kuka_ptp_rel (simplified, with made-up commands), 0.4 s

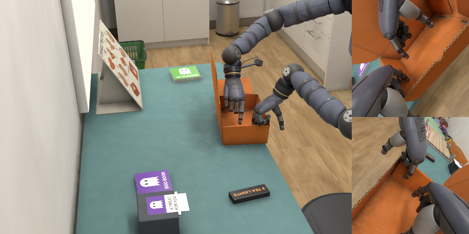R joints 64 28 -81 78 95 -55 -47, 545 -36 56, 0 0 -100, 6 100 0, 64, tips 15 -7 124, 15 101 125, 7 43 74, -10 40 66, -22 39 59. L joints 47 30 -73 113 25 -90 57, 460 75 52, -11 18 -98, -96 22 15, 57, tips 15 2 125, 15 -96 125, 6 -44 74, -10 -40 66, -21 -40 59. Torso joints 746. Base. Camera 875 1506 952, -5 -87 -50, -100 8 -4

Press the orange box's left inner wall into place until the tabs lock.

R: PTP_REL {A1 -0.17, A2 -0.31, A3 -0.03, A4 -0.42, A5 -0.06, A6 0.14, A7 -0.19}
L: GRIP(55.8)
L: SET_ring({ring_x 0.6, ring_y 0.7, ring_z 1.8})
